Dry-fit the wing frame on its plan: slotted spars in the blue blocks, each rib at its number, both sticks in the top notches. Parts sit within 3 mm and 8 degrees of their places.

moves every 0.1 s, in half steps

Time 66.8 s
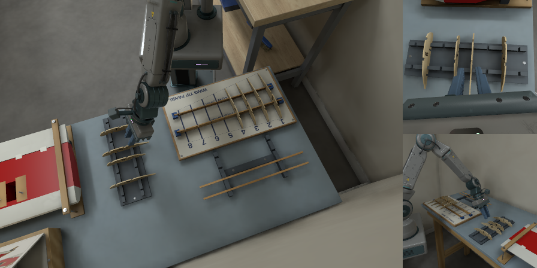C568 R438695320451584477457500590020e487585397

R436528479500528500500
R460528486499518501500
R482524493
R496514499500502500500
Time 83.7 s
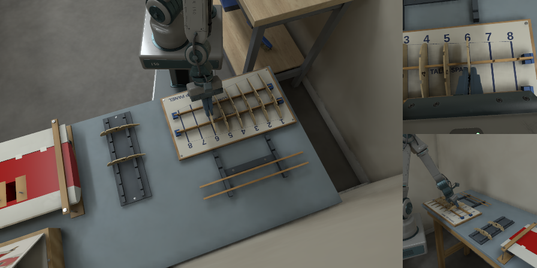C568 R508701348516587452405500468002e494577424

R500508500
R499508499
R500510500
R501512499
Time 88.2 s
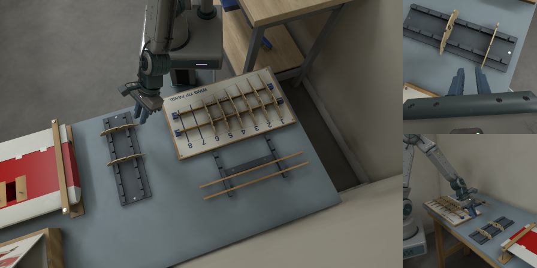C568 R446694339462586466433500574020e488577416

R424506492500540500500e504518453
R426510492501540501500e502522449
R431512493500540503500e500524446
R438518495499536501500e501524445
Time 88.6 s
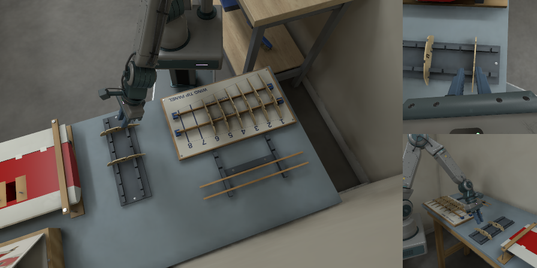C568 R431696337453586478457499590020e488581405

R448524496500528500500e501526448
R466528497500518500500e501524456
R483524497500510500500
R494514500
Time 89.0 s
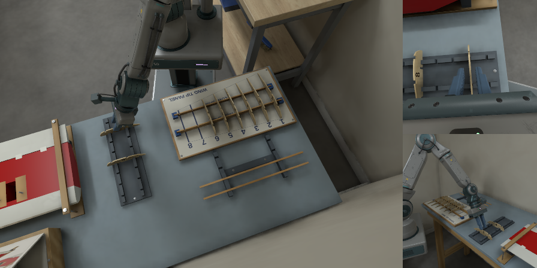C568 R425701337451586484468499595020e488586396

hold
R500500500
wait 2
R500510500
R500520500
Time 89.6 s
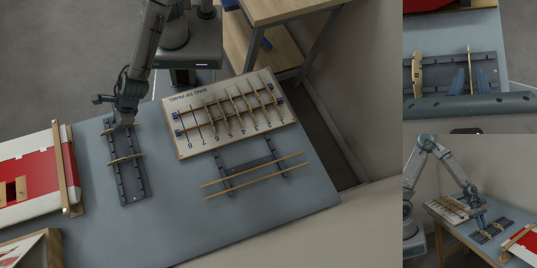C568 R425702337451586484468499595020e488586395

R499530499
R499532499
R500528500
R501520501
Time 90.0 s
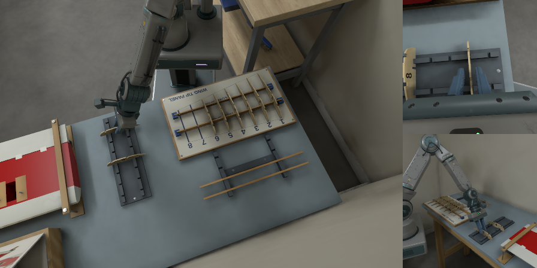C568 R424707337451586484468499595020e489590390

R500510500
R500504500
hold
R500500500500500500480
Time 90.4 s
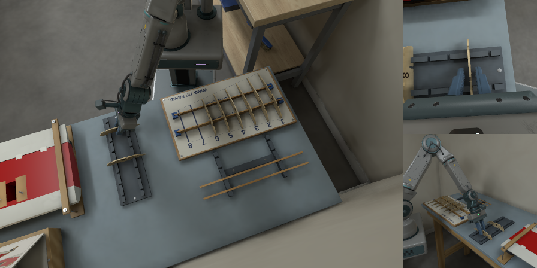C568 R425709337451586484468499595020e490591389

hold
R500500500
hold
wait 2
R500486500
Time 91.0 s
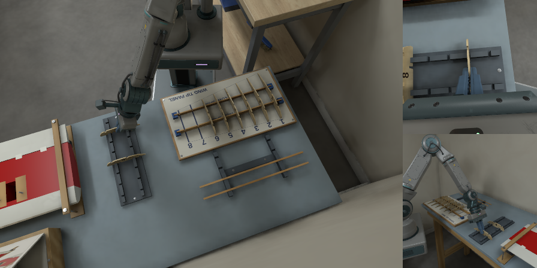C568 R425709337451586484468499595002e490591389

R500470500
R500454500
R503446500500498500500
R513452501500490500500
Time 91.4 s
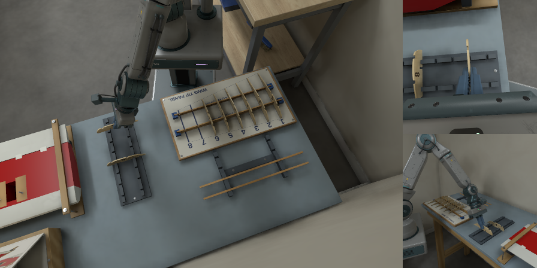C568 R425700337452586483467500594002e487586396

R524464501500482500500
R540476503500474500500
R551482502500468500500
R558488504500464500500
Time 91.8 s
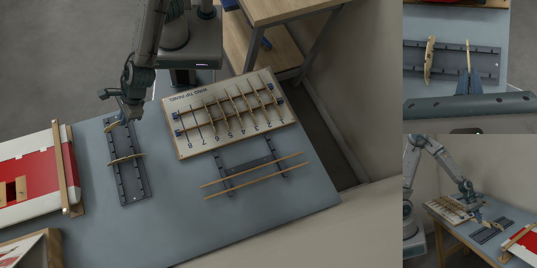C568 R434695337456586474449499586002e486581406

R559492502500462500500
R561494504500460500500
R564496504500460500500e500486540
R564496504499460499500e500488537
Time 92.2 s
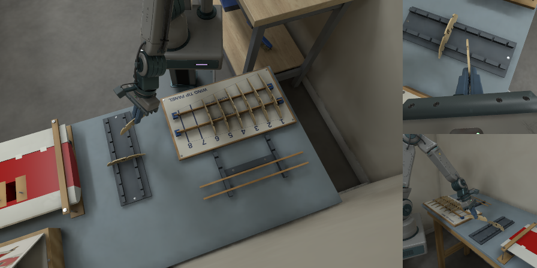C568 R446694338464586463427499569002e486577414

R564498504500460500500
R562500505501460499500
R564502507501460499500
R564500507499460499500
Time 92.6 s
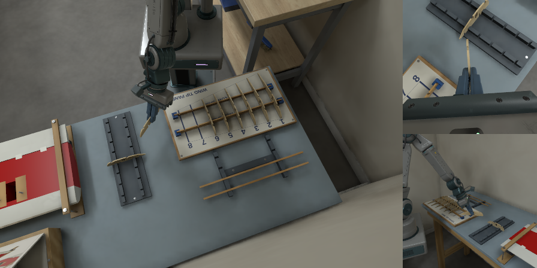C568 R458694339475586456412500548002e485575420

R564500507500460500500
R564500507500460500500
R564500507500460500500
R565502508501460499500
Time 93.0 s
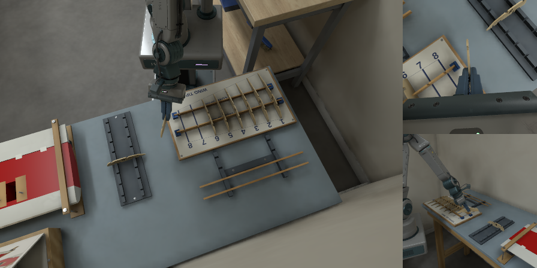C568 R473693340490586450402499518002e482574424

R565502508501460499500
R562504508499462499500
R564508509499460499500
R565512511500460500500
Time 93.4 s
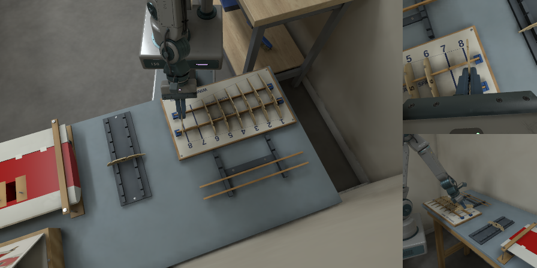C568 R486694342505586449400500490002e479573425

R558514507501464499500e486502483
R551518508501468499500e498504479
R541522507500476500500e513506476
R528526505500484500500e524508476
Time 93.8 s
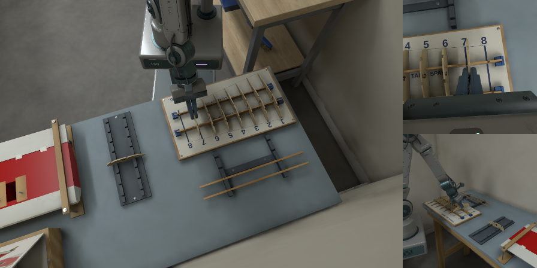C568 R496698343515586451405500470002e479574421

R513524501500492500500e527510479
R503516500
hold
hold
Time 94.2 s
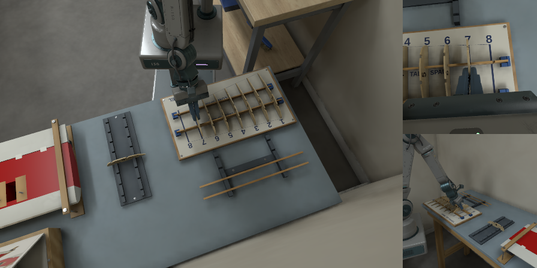C568 R497701343516586452405500468002e483576418

hold
R500502500
R500504500
R499508501
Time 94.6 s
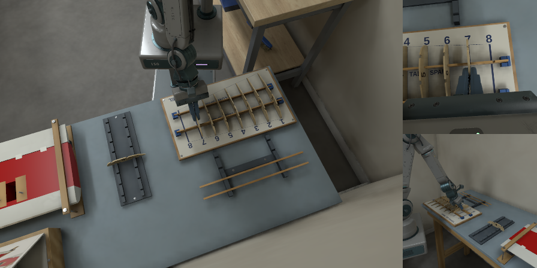C568 R496702343516586451405500468002e483576418

R499510501
R500512500
R500512500
R500510500
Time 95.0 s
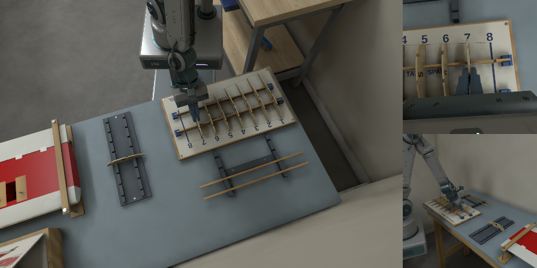C568 R496704344516586451405500468002e486577416

R500510500
R500512500
R500512500
R500510500
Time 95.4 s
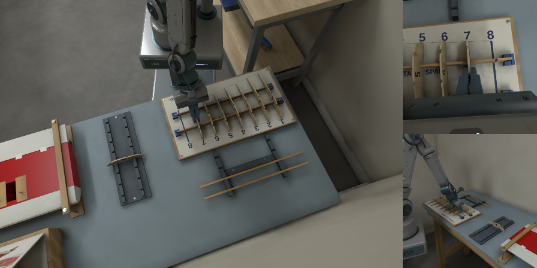C568 R496706343516586451405500468002e488578414

R500510500
R500508500
R500504500
hold
hold
R500500500
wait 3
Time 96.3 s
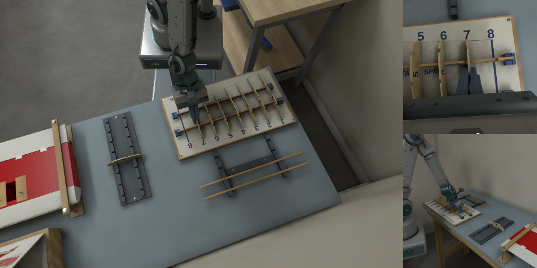C568 R496707343516586451405500468002e490579413

R500500500500500500518
hold
hold
hold
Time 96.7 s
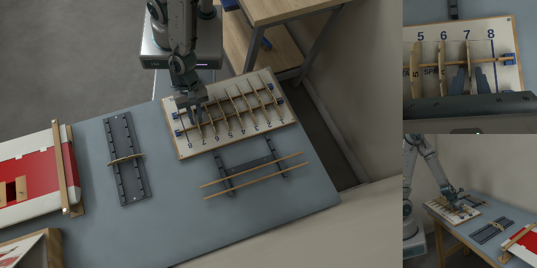C568 R496707343516586451405500468020e490579413

hold
hold
hold
hold
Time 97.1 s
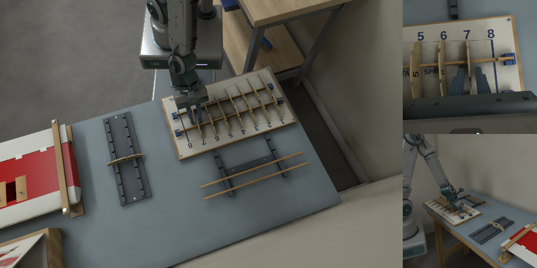C568 R496707343516586451405500468020e490579413

hold
R500486500
R499472499
R493458496501504499500
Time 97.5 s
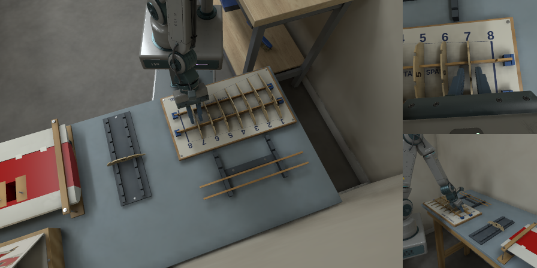C568 R496705343516586451405500468020e487577415

R486452492500510500500
R474456483499518501500
R463468478499526501500
R452478469500534500500
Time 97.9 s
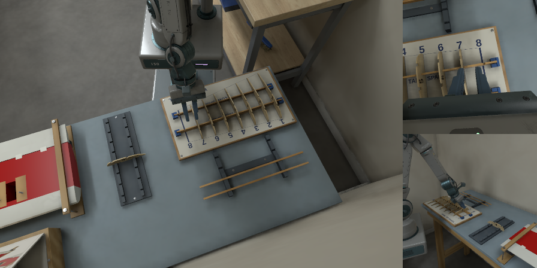C568 R492696341510586450402499479020e479574421

R446482466500538500500
R443488466499540501500
R443492466497540500500
R443494466499542501500
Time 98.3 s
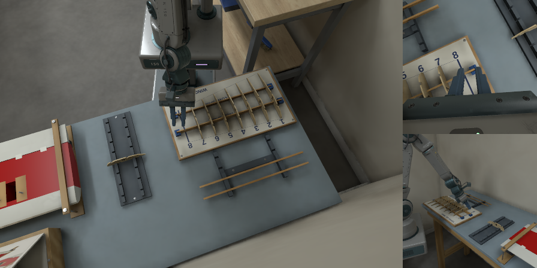C568 R480694334496585448400499507020e481575419

R439494465499542501500
R442496465499542501500
R443498466499540501500
R443500466499540501500
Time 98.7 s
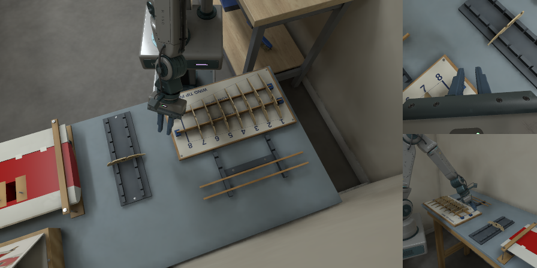C568 R469693327480585451407499536020e484577414

R442500468499542501500
R443500469499542501500
R443498469499540501500
R443500469497540500500
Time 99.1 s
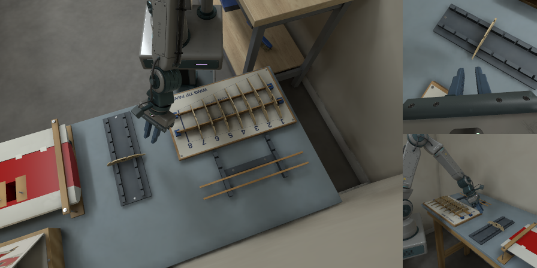C568 R458693321468585457419499558020e487581406

R443502469497540500500e517526455
R445504471499542501500e517528452
R445506471499542501500
R445510471499540501500
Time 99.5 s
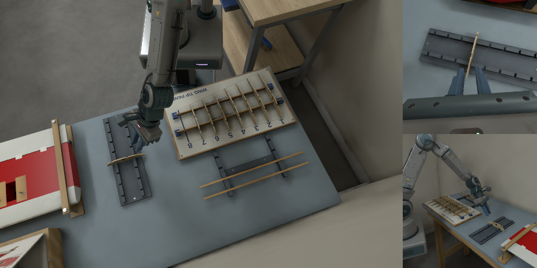C568 R445694314456584469442499582020e489586396

R447514471499538501500
R456520476499534501500
R463524480499528501500
R476526487499518501500
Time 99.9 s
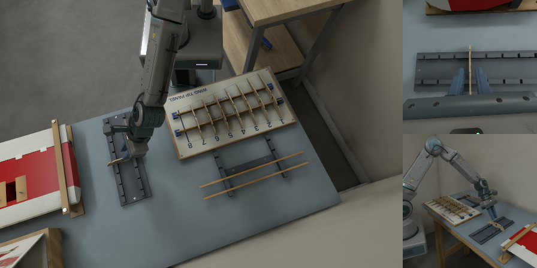C568 R436698309449584480464500593020e489593386

R487524493500510500500
R494514497
R497504500
hold
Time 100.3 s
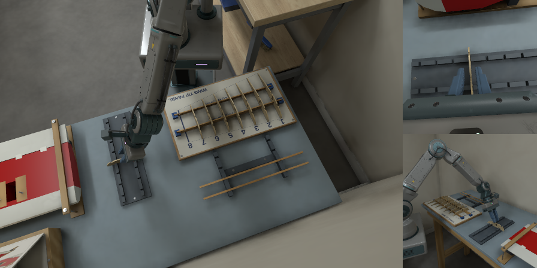C568 R434701308448584483468500595020e489596382

hold
R500510500
R500520500
R500530500
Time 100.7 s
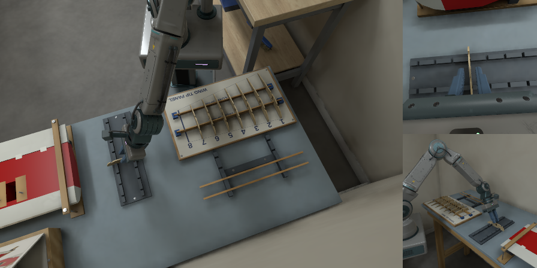C568 R434703308448584482468500595020e490597382

R500532500
R500528500
R500520500
R500510500
